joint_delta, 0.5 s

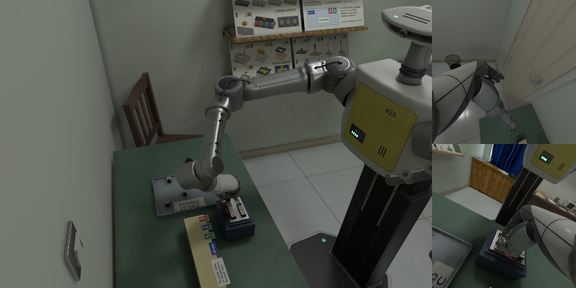R joints 76 36 -80 81 122 -104 -107, 548 -150 120, -15 -17 -97, -98 15 13, 4, tips 16 35 134, 17 63 135, 7 49 68, -11 46 61. L joints 17 126 15 113 -83 77 -45, 502 379 583, 68 -32 -66, -19 -94 27, 104, tips 9 10 133, 25 -112 135, 6 -113 135, -11 -113 131. Torso joints 764. Base. Camera 888 542 939, -31 -73 -61, -92 39 0

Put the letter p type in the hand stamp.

R509482469464518506472496t501515495i502486495m500500500r500500500 L500499499502499500501500 T501 B500500500
